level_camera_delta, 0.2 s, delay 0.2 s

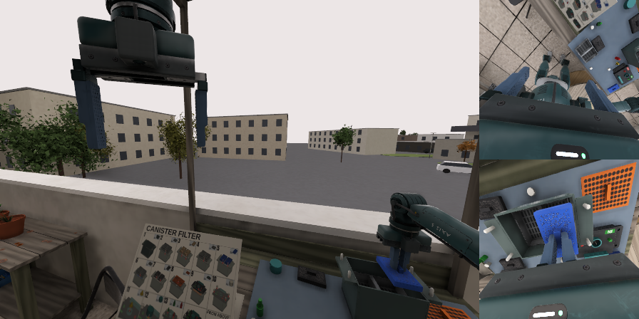R 505 405 458, 0 100 0, 96 0 -30, 11. L -113 1 210, 0 100 0, 96 0 29, 110. Base. Camera 608, 0 14 99, 100 0 0

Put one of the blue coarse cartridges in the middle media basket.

R500514500500500500497 L500500500 B500500500
